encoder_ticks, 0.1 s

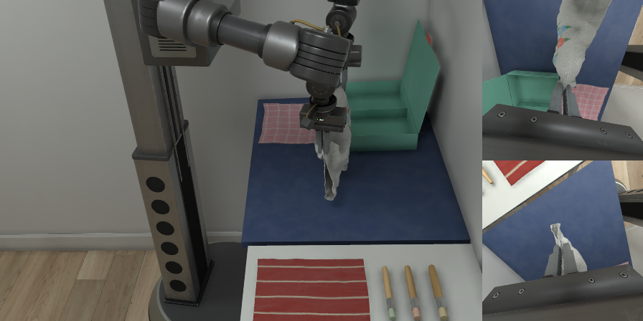R joints 84 23 -114 116 -66 -17 -82, 407 -150 216, 0 5 -100, -99 13 0, 6. L joints 91 12 -110 111 -71 -7 97, 430 89 271, 0 -1 -100, -100 1 0, 5. Torso joints 935. Base. Camera 555 -1422 1093, -23 78 -57, 97 22 -9
3000,2305,754,3366,1299,1858,1115,6,3078,2187,798,3314,1243,1969,3154,5,935,0,0,2048

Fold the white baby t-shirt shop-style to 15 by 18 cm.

3048,2325,754,3360,1294,1907,1075,5,3092,2186,804,3277,1241,1998,3116,0,935,0,0,2048
